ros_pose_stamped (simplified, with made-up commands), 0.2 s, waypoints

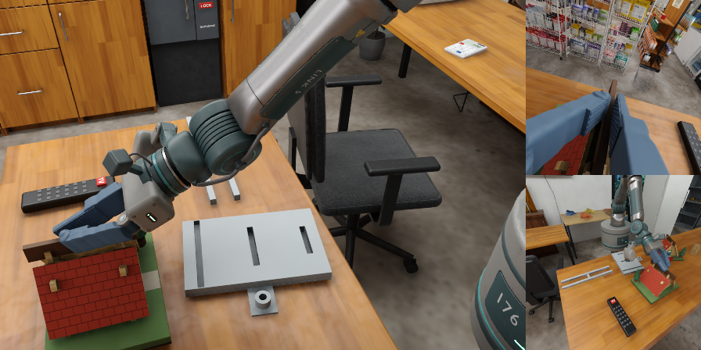R 798 -208 145, 89 -2 -46, -1 -100 2, 6. Base. Camera 689 296 608, -24 -74 -63, -95 31 0
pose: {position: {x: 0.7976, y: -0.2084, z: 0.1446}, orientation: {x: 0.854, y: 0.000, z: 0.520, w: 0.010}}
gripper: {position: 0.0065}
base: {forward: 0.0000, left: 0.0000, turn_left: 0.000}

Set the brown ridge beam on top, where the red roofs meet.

pose: {position: {x: 0.7969, y: -0.2089, z: 0.1393}, orientation: {x: 0.854, y: 0.000, z: 0.520, w: 0.010}}
gripper: {position: 0.0000}
